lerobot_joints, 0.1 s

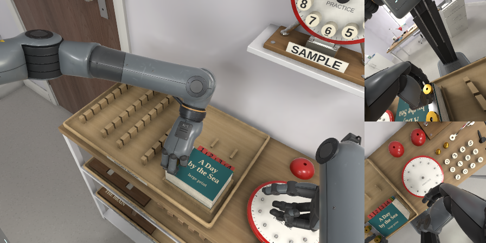R joints 38 74 -36 94 102 -90 95, 534 -314 168, -28 81 -52, 16 -50 -85, 45, tips 17 16 123, 26 78 125, 6 78 124, -13 40 66. L joints 74 18 -70 68 111 -93 -99, 493 -62 101, 0 0 -100, 95 32 0, 25, tips 17 -26 123, 25 -68 125, 6 -65 124, -13 -42 57. Torso joints 639. Base. Camera 194 -340 727, 50 43 -75, 67 -74 2
{"right_j1.pos": 37.8, "right_j2.pos": 74.3, "right_j3.pos": -35.8, "right_j4.pos": 94.0, "right_j5.pos": 102.2, "right_j6.pos": -89.7, "right_j7.pos": 95.2, "right_grip.pos": 47, "right_thumb_x.pos": 16.7, "right_thumb_y.pos": 16.3, "right_thumb_z.pos": 123.2, "right_index_x.pos": 26.4, "right_index_y.pos": 77.8, "right_index_z.pos": 124.7, "right_middle_x.pos": 5.6, "right_middle_y.pos": 77.6, "right_middle_z.pos": 124.3, "right_ring_x.pos": -13.1, "right_ring_y.pos": 40.4, "right_ring_z.pos": 66.4, "left_j1.pos": 73.6, "left_j2.pos": 18.2, "left_j3.pos": -69.5, "left_j4.pos": 68.0, "left_j5.pos": 111.5, "left_j6.pos": -92.6, "left_j7.pos": -99.4, "left_grip.pos": 26, "left_thumb_x.pos": 17.5, "left_thumb_y.pos": -25.5, "left_thumb_z.pos": 123.0, "left_index_x.pos": 25.4, "left_index_y.pos": -68.1, "left_index_z.pos": 124.6, "left_middle_x.pos": 5.6, "left_middle_y.pos": -65.3, "left_middle_z.pos": 123.5, "left_ring_x.pos": -13.4, "left_ring_y.pos": -41.6, "left_ring_z.pos": 56.5, "t1.pos": 638.7, "forward.pos": 0.0, "left.pos": 0.0, "turn_left.pos": 0.0}

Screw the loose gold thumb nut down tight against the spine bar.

{"right_j1.pos": 37.8, "right_j2.pos": 74.3, "right_j3.pos": -35.8, "right_j4.pos": 94.2, "right_j5.pos": 102.2, "right_j6.pos": -89.7, "right_j7.pos": 95.3, "right_grip.pos": 47, "right_thumb_x.pos": 16.8, "right_thumb_y.pos": 16.1, "right_thumb_z.pos": 123.2, "right_index_x.pos": 26.1, "right_index_y.pos": 77.9, "right_index_z.pos": 124.6, "right_middle_x.pos": 5.6, "right_middle_y.pos": 77.7, "right_middle_z.pos": 124.3, "right_ring_x.pos": -13.2, "right_ring_y.pos": 40.4, "right_ring_z.pos": 66.5, "left_j1.pos": 70.5, "left_j2.pos": 24.9, "left_j3.pos": -68.5, "left_j4.pos": 76.8, "left_j5.pos": 111.1, "left_j6.pos": -82.4, "left_j7.pos": -84.2, "left_grip.pos": 32, "left_thumb_x.pos": 17.5, "left_thumb_y.pos": -23.4, "left_thumb_z.pos": 123.0, "left_index_x.pos": 25.3, "left_index_y.pos": -70.4, "left_index_z.pos": 124.5, "left_middle_x.pos": 5.6, "left_middle_y.pos": -70.3, "left_middle_z.pos": 124.5, "left_ring_x.pos": -13.5, "left_ring_y.pos": -40.6, "left_ring_z.pos": 61.5, "t1.pos": 638.5, "forward.pos": 0.0, "left.pos": 0.0, "turn_left.pos": 0.0}
